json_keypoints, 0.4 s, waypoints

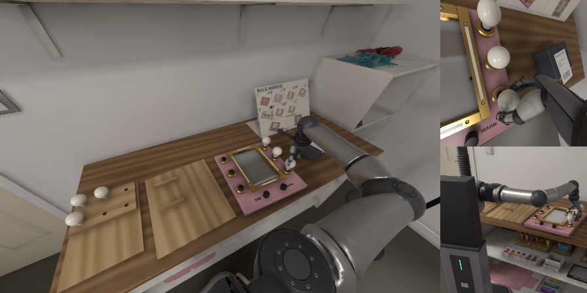R 245 -587 91, -16 46 -88, 15 -87 -48, 50, tips 13 8 104, 20 71 105, 6 71 105, -8 34 56. Base. Head -40 43. Camera 113 -56 600, 56 -47 -68, -64 -76 0
{"arm": {"points": [264.4, -641.6, 195.7, 240.2, -556.5, 107.4, 250.6, -617.2, 73.8], "thumb": [12.7, 7.8, 104.4], "index": [20.1, 70.5, 105.2], "middle": [5.7, 70.7, 105.3], "ring": [-8.4, 33.9, 55.5]}, "base": [0.0, 0.0, 0.000], "head": [-0.700, 0.749]}

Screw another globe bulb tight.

{"arm": {"points": [303.2, -594.6, 196.5, 217.4, -575.4, 107.5, 276.1, -595.2, 74.4], "thumb": [12.0, 8.1, 104.4], "index": [20.1, 70.3, 105.2], "ring": [-8.5, 33.9, 55.6]}, "base": [-0.1, -0.8, 0.000]}
